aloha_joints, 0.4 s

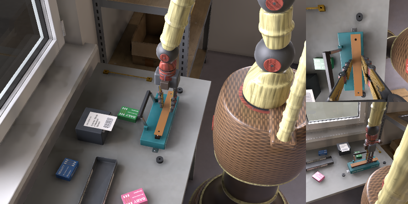R joints 8 9 44 115 0 12 -93, 394 -50 839, 0 0 -100, -100 9 0, 31. Torso joints 261. Camera 233 1126 2098, 13 -68 -72, -99 -17 -1
[0.139, 0.157, 0.772, 2.009, -0.002, 0.204, -1.615, 0.24, 0.261]

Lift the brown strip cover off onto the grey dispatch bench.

[0.154, 0.106, 0.853, 2.117, 0.000, 0.067, -1.631, 0.19, 0.261]
